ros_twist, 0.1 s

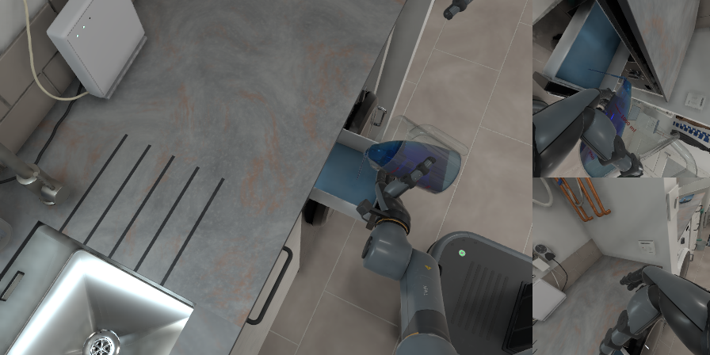R 502 -193 1163, 68 49 -54, 44 -87 -23, 96, tips 17 -13 122, 29 106 124, 6 107 125, -18 107 121. L 429 -1 917, -23 -95 23, -47 31 83, 96, tips 17 11 122, 30 -118 115, 6 -111 123, -18 -108 120. Camera 465 481 1799, 22 -33 -92, -89 -45 -5

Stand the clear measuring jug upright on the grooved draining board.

right_twist: {linear: {x: 0.000, y: 0.000, z: 0.000}, angular: {x: 0.00, y: 0.00, z: 0.00}}
right_gripper: {position: 0.096}
right_thumb: {thumb_x: 0.000, thumb_y: 0.000, thumb_z: 0.000}
right_index: {index_x: 0.000, index_y: 0.000, index_z: 0.000}
right_middle: {middle_x: 0.000, middle_y: 0.000, middle_z: 0.000}
right_ring: {ring_x: 0.000, ring_y: 0.000, ring_z: 0.000}
left_twist: {linear: {x: 0.000, y: 0.000, z: 0.000}, angular: {x: 0.00, y: 0.00, z: 0.00}}
left_gripper: {position: 0.093}
left_thumb: {thumb_x: 0.000, thumb_y: 0.000, thumb_z: 0.000}
left_index: {index_x: 0.000, index_y: 0.000, index_z: 0.000}
left_middle: {middle_x: 0.000, middle_y: 0.000, middle_z: 0.000}
left_ring: {ring_x: 0.000, ring_y: 0.000, ring_z: 0.000}
